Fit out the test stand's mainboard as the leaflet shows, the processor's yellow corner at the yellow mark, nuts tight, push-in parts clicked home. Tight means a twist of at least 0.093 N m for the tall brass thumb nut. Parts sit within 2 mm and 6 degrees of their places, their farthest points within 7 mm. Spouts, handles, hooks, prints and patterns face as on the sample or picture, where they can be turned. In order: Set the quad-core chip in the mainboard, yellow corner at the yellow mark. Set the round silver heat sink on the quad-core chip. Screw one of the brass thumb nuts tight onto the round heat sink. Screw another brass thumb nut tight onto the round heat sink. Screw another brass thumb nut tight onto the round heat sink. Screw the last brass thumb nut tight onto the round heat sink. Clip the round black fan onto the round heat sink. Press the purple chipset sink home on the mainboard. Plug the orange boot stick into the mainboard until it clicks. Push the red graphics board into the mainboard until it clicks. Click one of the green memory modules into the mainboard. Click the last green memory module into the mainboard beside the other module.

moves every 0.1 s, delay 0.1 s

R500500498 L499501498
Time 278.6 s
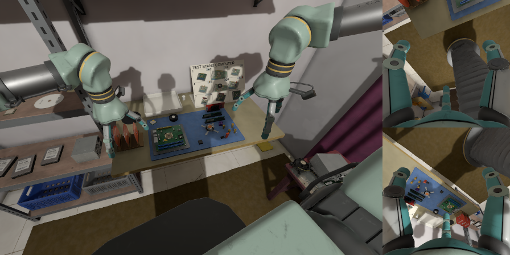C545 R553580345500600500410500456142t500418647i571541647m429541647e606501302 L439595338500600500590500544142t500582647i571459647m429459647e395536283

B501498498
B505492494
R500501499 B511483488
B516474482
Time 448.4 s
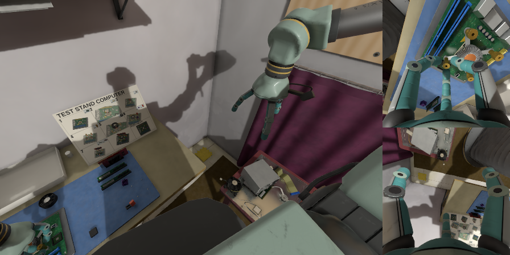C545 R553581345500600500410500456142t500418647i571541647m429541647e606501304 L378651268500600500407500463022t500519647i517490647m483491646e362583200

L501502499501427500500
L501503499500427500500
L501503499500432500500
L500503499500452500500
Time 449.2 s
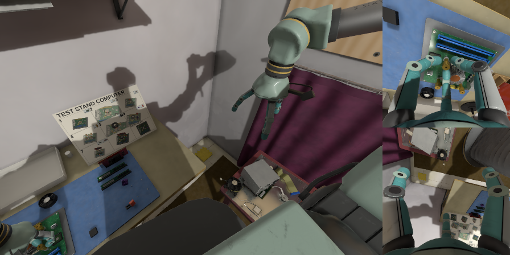C545 R553581345500600500410500456142t500418647i571541647m429541647e606501304 L378652268500600500499500400022t500519647i517490647m483491646e365590198

Lt500495500i496502500m504502500
L500501499500502500500i496503500
L500501499500505500500t500494500i495503500m504502500
L500501499500509500500t500495500i495503500m505502500
L500500499500523500500t500494500i495503500m501500500
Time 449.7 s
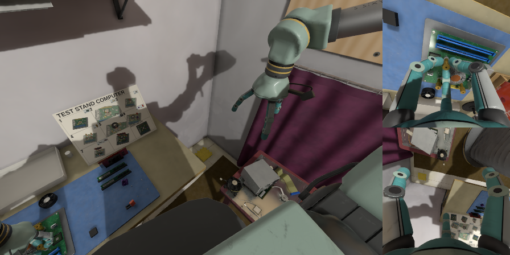C545 R553581345500600500410500456142t500418647i571541647m429541647e606501304 L378652268500600500495500400013t500513647i513493647m487492647e365590198

L500501499500538500500t500497498i496502498m504502498
L500501499500554500500t500493495i490506493m510506494
L499501500500565500500t500492494i489507492m512507493
L499500500500570500500i490507494m511505494
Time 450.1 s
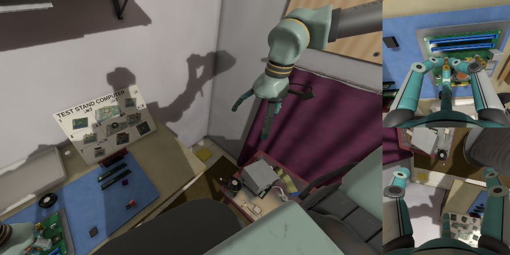C545 R553581345500600500410500456142t500418647i571541647m429541647e606501304 L378652268500600500451500413010t500512646i510493646m487494646e364587199

L499500500500573500500t500490495i490507493m512506493
L500500500501573500500i488508492m513507492
L500500500501573500500t500488494i486509491m514507492
L500500500500573500500
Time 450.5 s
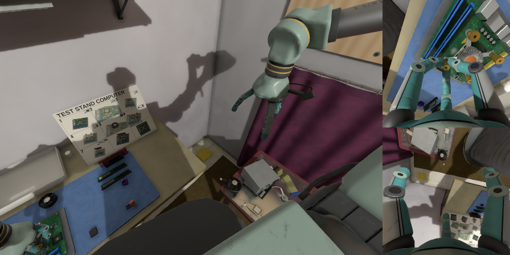C545 R553581345500600500410500456142t500418647i571541647m429541647e606501304 L378652268500600500402500480009t500512646i511494646m488494646e362582200

L501500500500574500500
L501500500500574500500
L501500500500573500500
L501500500500573500500
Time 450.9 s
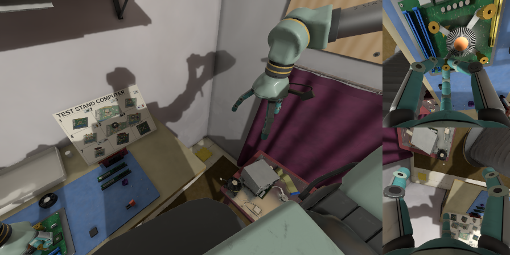C545 R553581345500600500410500456142t500418647i571541647m429541647e606501304 L378652268500600500416500554009t500512646i511494646m488493646e361579201

L502500500500573500500
L502500499500574500500
L502500499500574500500
L502500499500573500500
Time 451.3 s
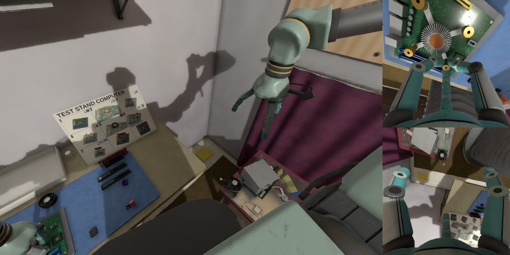C545 R553581345500600500410500456142t500418647i571541647m429541647e606501303 L378652268500600500497500600009t500512646i511494646m488493646e360576202

L502500499500573500500
L502500499500573500500
L502500498500574500500
L501500498500574500500
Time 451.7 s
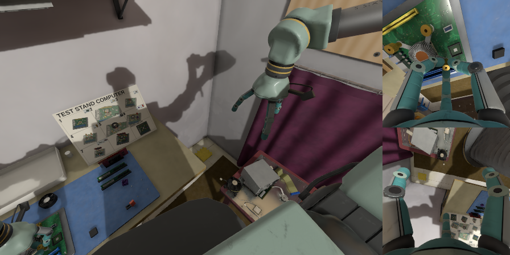C545 R553581345500600500410500456142t500418647i571541647m429541647e606501303 L378652268500600500575500567009t500512646i511494646m488493646e359573203

L501500498500573500500
L501500498500573500500
L501500498500573500500
L500500498500573500500
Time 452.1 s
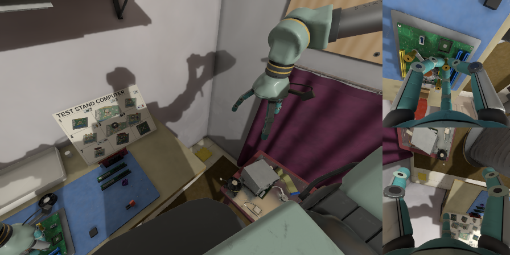C545 R553581345500600500410500456142t500418647i571541647m429541647e606501303 L378652268500600500600500496009t500512646i511494646m488493646e359571204

L500500498500573500500
L500500498500569500500
L500500498500561500500
L500500499500541500500
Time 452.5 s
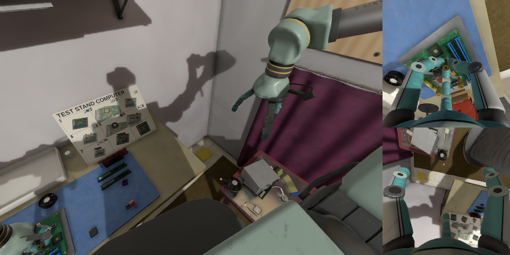C545 R553581345500600500410500456142t500418647i571541647m429541647e606501303 L378652267500600500555500417009t500511646i511494646m488493646e358569205

L500500499500521501500t500490495m514509492
hold
hold
L500500499500500500500
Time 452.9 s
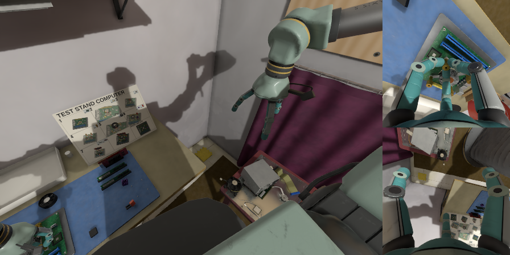C545 R553581345500600500410500456142t500418647i571541647m429541647e606501303 L378652267499600500531500405009t500512646i511494646m488493646e358568205

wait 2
L500499499500497500500t500492496i489507494m511506494
L500499499500492500500t500497499i496502498m504502498e499495502
L500499499500478500500t500501500i501500500m499500500
L500498499500464500500t500502500i502499500m498499500
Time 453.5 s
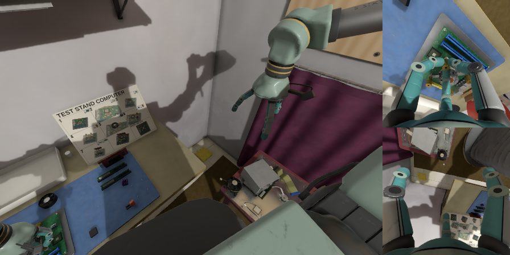C545 R553581345500600500410500456142t500418647i571541647m429541647e606501303 L378652267500600500532500405010t500512646i511494646m488493646e358567205

L501498499500450500500t500503499i502499499m497499499
L501498499500442500500t500503499i503498499m497498499
L501499499501437500500t500503500m498499500
L501500499501435500500t500503501
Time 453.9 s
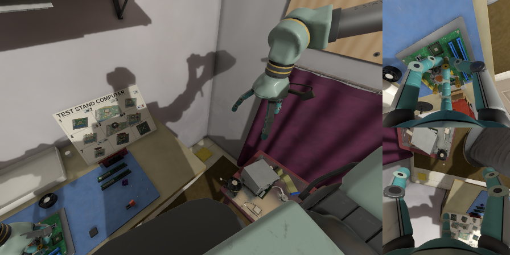C545 R553581345500600500410500456142t500418647i571541647m429541647e606501303 L378651268500600500576500435016t500515646i514492646m485492646e358568205

L501501500501435500500i501499501
L500501500500435500500m499500501
L500501500500435500500t500501500
L500501500500434500500t500501500
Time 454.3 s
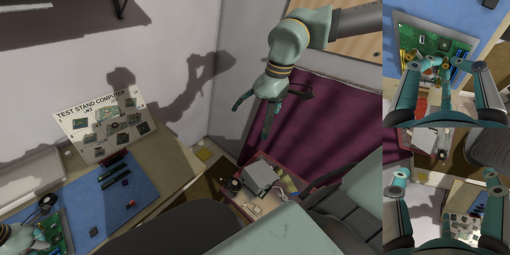C545 R553581345500600500410500456142t500418647i571541647m429541647e606501304 L378651268500600500600500506021t500518647i516491647m484491646e359570204

L501501500500434500500
L500501500501435500500
L500502499501435500500
L500502499500435500500
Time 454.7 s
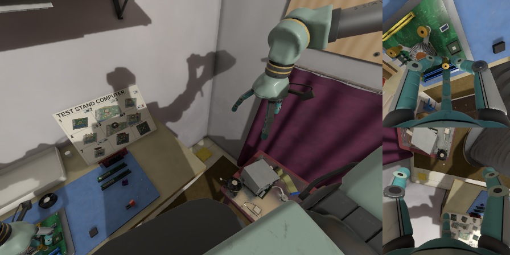C545 R553581345500600500410500456142t500418647i571541647m429541647e606501303 L378651268500600500567500574022t500519647i516491647m483491647e359573203

L500503499500435500500
L500503500500438500500
L500502499500456500500
hold
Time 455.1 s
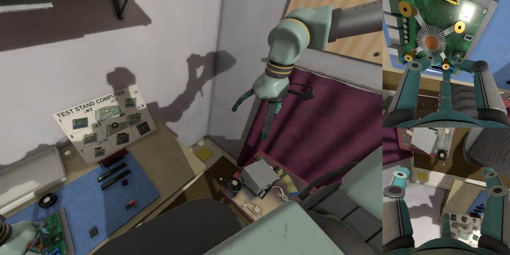C545 R553581345500600500410500456142t500418647i571541647m429541647e606501304 L378651268500600500506500600022t500519647i516491647m483491647e360576202

L501501499500492500500
hold
hold
hold
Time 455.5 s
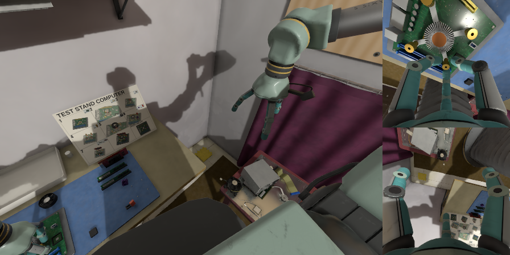C545 R553581345500600500410500456142t500418647i571541647m429541647e606501303 L378652268500600500476500597022t500519647i516491647m483491647e360577202

L500501499500502500500t500495500i495503500m505502500
L500501499500503500500
L500500499500505500500t500495500i495503500m505503500
L501500499501509500500t500495500m505503500
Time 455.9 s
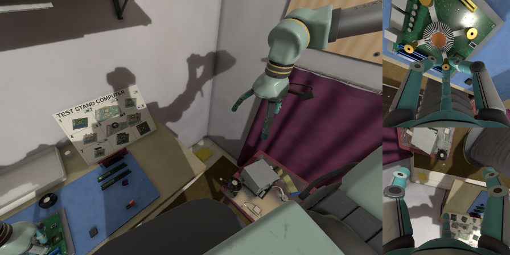C545 R553581345500600500410500456142t500418647i571541647m429541647e606501303 L378652268500600500478500597015t500515647i513492647m486492647e360577202

L501500499501522500500t500495500i500500499m505503500
L501501499500537500500t500497498i494503497m505503497
L501501499500547500500t500493495i488507493m510505493
L501501499500551501500t500492495i487508493m511506492
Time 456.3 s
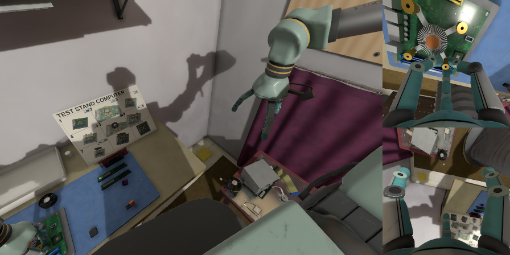C545 R553581345500600500410500456142t500418647i571541647m429541647e606501303 L378652268500600500507500600011t500513647i512493647m489494647e360576202

L501500499500552500500i489508494m511505494
L501500499500552500500m511504494e497489505
L501500499500552500500
L501500499500552500500
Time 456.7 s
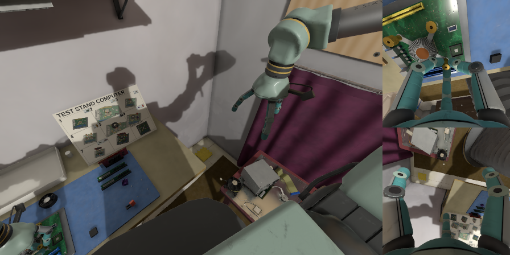C545 R553581345500600500410500456142t500418647i571541647m429541647e606501303 L378652268500600500557500582010t500513646i511493647m489495646e360574203

L501500499500552500500
L501500499500552500500
L501500499500552500500i490509494m512502494
L501500499500552500500
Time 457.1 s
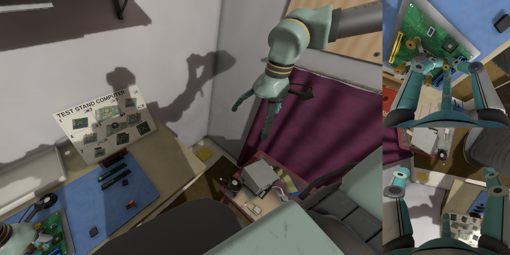C545 R553581345500600500410500456142t500418647i571541647m429541647e606501303 L378652268500600500597500526009t500512646i510492647m488496646e359571204

L501500499500552500500i492510494m513501494
L501500499500552500500
L501500499500552500500i492512493m515500493
L501500499500551500500t500491495i491514492m517500492
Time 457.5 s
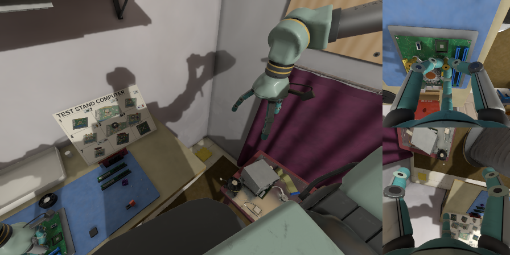C545 R553581345500600500410500456142t500418647i571541647m429541647e606501303 L378652268500600500594500466010t500512646i510491646m487496646e359570204

L501500499500541500500t500490495i490515491m519501491
L501501499500484500500i491516492m519500491
Li491517492
hold
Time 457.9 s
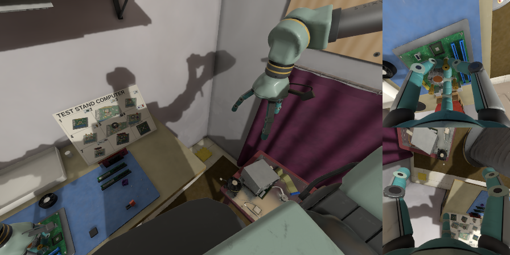C545 R553581345500600500410500456142t500418647i571541647m429541647e606501303 L378652267500600500583500444009t500512646i509491646m488496646e358569205

hold
L501500500500499500500
L501500500500506500500t500488494i486517489m521502490
L501500500500517500500i486517488m521502489
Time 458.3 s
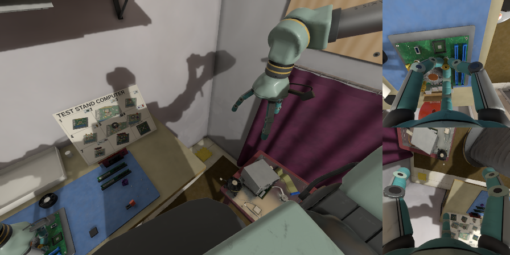C545 R553581345500600500410500456142t500418647i571541647m429541647e606501304 L378652268500600500590500457009t500512646i511492647m489495646e359569205

L501500500500521500500i486518488
L502500500500516500500m522502489
hold
hold
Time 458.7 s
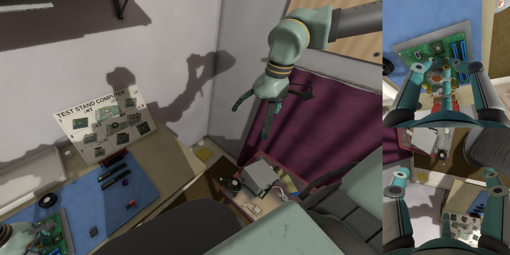C545 R553581345500600500410500456142t500418647i571541647m429541647e606501304 L378652268500600500581500442009t500512646i510492646m489495646e358569205

Lt499487493i488519489
hold
L502500499500500500500t500490495i488512492m515505492
L501500499500496500500t500497499i497505498m506501498
L501500499500492500500t500501500i501500500m499500500
L501500499500492500500t500502500i503500500m499499500
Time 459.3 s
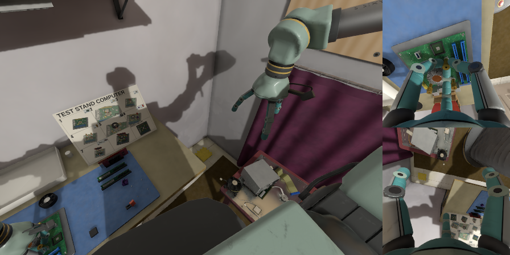C545 R553581345500600500410500456142t500418647i571541647m429541647e606501303 L378652268500600500582500442010t500513646i509491647m487494647e358569205

L501500499t500503500i503499500m498498500
L501496499t500504500i504499500m498497500
L501492499t500504500i505500500m497497499
L500484500t500503500
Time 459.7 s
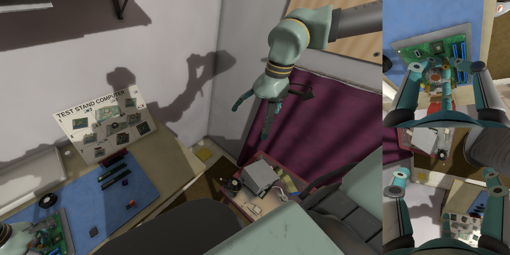C545 R553581345500600500410500456142t500418647i571541647m429541647e606501303 L378651268500600500585500447018t500517647i513489647m485492647e358569205

L500480499m499499500
L500483499
hold
hold
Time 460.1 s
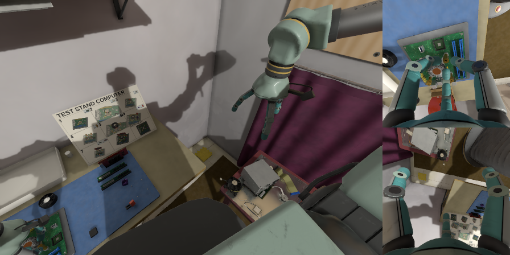C545 R553581345500600500410500456142t500418647i571541647m429541647e606501304 L378645268500600500585500447022t500519647i516490647m483490647e358566203

hold
hold
L495497507t500509500i507497500m493496500
L489495515t500517500i515492500m486492500
L481494528t500522500i520489500m481489500
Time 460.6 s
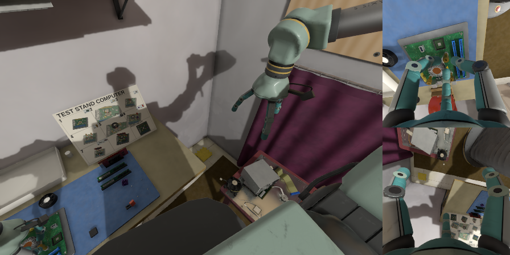C545 R553581345500600500410500456142t500418647i571541647m429541647e606501304 L378644268500600500585500447025t500521647i518489647m482490647e358566204

L474497538
L467499547
L463500552
L462500554
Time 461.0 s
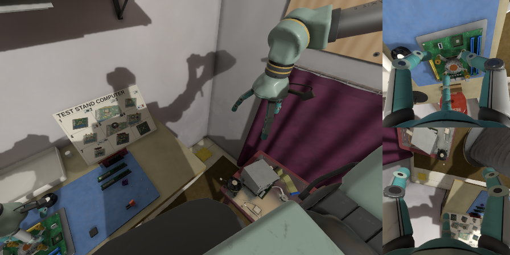C545 R553581345500600500410500456142t500418647i571541647m429541647e606501304 L370643280500600500585500447068t500542647i536479647m464480647e358567213

L462501554
L465505550501499501500
L469511543
L479519529
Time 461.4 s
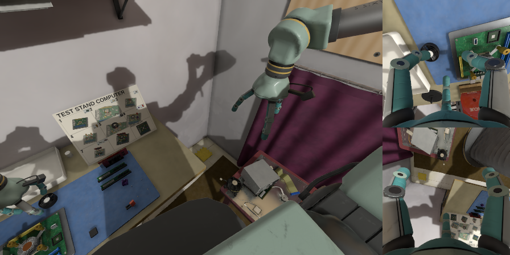C545 R553581345500600500410500456142t500418647i571541647m429541647e606501303 L358643296501600500585499447070t500543647i537478647m463479647e360568230

L488522515
L495518505
hold
hold
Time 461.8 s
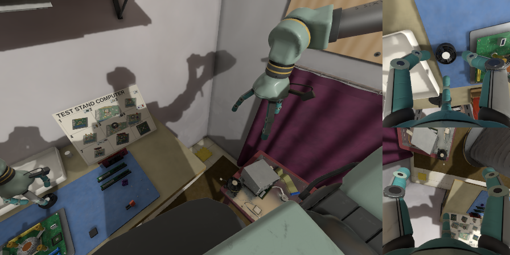C545 R553581345500600500410500456142t500418647i571541647m429541647e606501303 L351650306500600500585500448070t500543647i537478647m463479647e363572239

L501501499500500500500
hold
L501501499
L501505499500501500500
